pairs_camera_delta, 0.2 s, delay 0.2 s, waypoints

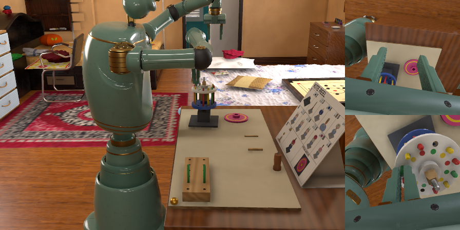R 114 -163 1891, 3 93 35, 94 9 -32, 7. L 226 -414 2099, 3 94 35, 98 3 -18, 52. Base. Camera 730, -3 -94 -35

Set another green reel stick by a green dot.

R: position x=+0 y=+15 z=+6 rotation rx=-0.6 ry=-0.3 rz=+0.4 grip=-7 | L: position x=+0 y=+0 z=+0 rotation rx=+0.2 ry=+0.3 rz=+0.6 | base forward=+0 left=+1 turn_left=+0.0
